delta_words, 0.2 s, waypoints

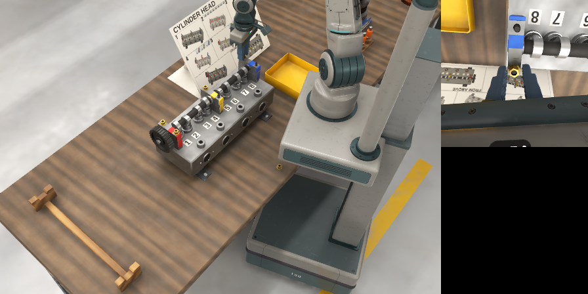R 80 1107 1253, 1 100 0, -53 0 -85, 22. Base. Camera 1312, 0 80 61, 100 0 0

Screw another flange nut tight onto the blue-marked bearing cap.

R right 0 close 18 B500500500
